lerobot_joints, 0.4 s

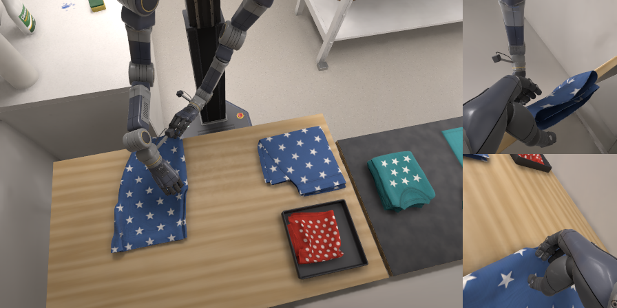R joints 51 19 -45 79 37 -64 -42, 509 -250 855, 0 0 -100, 87 49 0, 36, tips 16 21 124, 21 72 125, 4 72 125, -13 73 122, -28 74 110. L joints 73 -26 -91 19 -24 69 -16, 271 -224 794, 67 -56 -50, -38 32 -87, 75, tips 15 -2 124, 21 -92 125, 4 -92 125, -12 -92 122, -28 -94 107. Torso joints 698. Base. Camera 867 -123 1852, -39 10 -92, 23 97 1
{"right_j1.pos": 51.4, "right_j2.pos": 18.7, "right_j3.pos": -44.9, "right_j4.pos": 79.5, "right_j5.pos": 36.7, "right_j6.pos": -64.0, "right_j7.pos": -42.0, "right_grip.pos": 37, "right_thumb_x.pos": 15.5, "right_thumb_y.pos": 21.4, "right_thumb_z.pos": 124.0, "right_index_x.pos": 20.9, "right_index_y.pos": 72.2, "right_index_z.pos": 125.3, "right_middle_x.pos": 3.7, "right_middle_y.pos": 72.0, "right_middle_z.pos": 125.4, "right_ring_x.pos": -12.5, "right_ring_y.pos": 73.0, "right_ring_z.pos": 122.0, "right_little_x.pos": -27.7, "right_little_y.pos": 74.0, "right_little_z.pos": 109.6, "left_j1.pos": 72.9, "left_j2.pos": -25.7, "left_j3.pos": -91.5, "left_j4.pos": 19.3, "left_j5.pos": -23.9, "left_j6.pos": 69.1, "left_j7.pos": -16.1, "left_grip.pos": 78, "left_thumb_x.pos": 15.0, "left_thumb_y.pos": -1.9, "left_thumb_z.pos": 124.3, "left_index_x.pos": 21.0, "left_index_y.pos": -91.7, "left_index_z.pos": 125.3, "left_middle_x.pos": 3.9, "left_middle_y.pos": -92.0, "left_middle_z.pos": 125.3, "left_ring_x.pos": -12.4, "left_ring_y.pos": -91.7, "left_ring_z.pos": 122.1, "left_little_x.pos": -27.5, "left_little_y.pos": -93.9, "left_little_z.pos": 107.5, "t1.pos": 697.5, "forward.pos": 0.0, "left.pos": 0.0, "turn_left.pos": 0.0}

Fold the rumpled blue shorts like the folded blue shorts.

{"right_j1.pos": 51.4, "right_j2.pos": 18.7, "right_j3.pos": -44.9, "right_j4.pos": 79.5, "right_j5.pos": 36.7, "right_j6.pos": -64.0, "right_j7.pos": -42.0, "right_grip.pos": 37, "right_thumb_x.pos": 15.4, "right_thumb_y.pos": 20.3, "right_thumb_z.pos": 124.7, "right_index_x.pos": 20.9, "right_index_y.pos": 72.2, "right_index_z.pos": 125.3, "right_middle_x.pos": 4.5, "right_middle_y.pos": 72.2, "right_middle_z.pos": 125.9, "right_ring_x.pos": -12.5, "right_ring_y.pos": 73.0, "right_ring_z.pos": 122.0, "right_little_x.pos": -27.7, "right_little_y.pos": 74.1, "right_little_z.pos": 109.6, "left_j1.pos": 73.6, "left_j2.pos": -25.8, "left_j3.pos": -91.8, "left_j4.pos": 19.2, "left_j5.pos": -24.3, "left_j6.pos": 68.8, "left_j7.pos": -15.9, "left_grip.pos": 75, "left_thumb_x.pos": 15.0, "left_thumb_y.pos": -4.9, "left_thumb_z.pos": 124.3, "left_index_x.pos": 21.0, "left_index_y.pos": -89.3, "left_index_z.pos": 125.3, "left_middle_x.pos": 3.9, "left_middle_y.pos": -89.6, "left_middle_z.pos": 125.3, "left_ring_x.pos": -12.4, "left_ring_y.pos": -89.8, "left_ring_z.pos": 122.1, "left_little_x.pos": -27.5, "left_little_y.pos": -92.0, "left_little_z.pos": 108.5, "t1.pos": 697.5, "forward.pos": -0.1, "left.pos": 0.1, "turn_left.pos": 0.0}
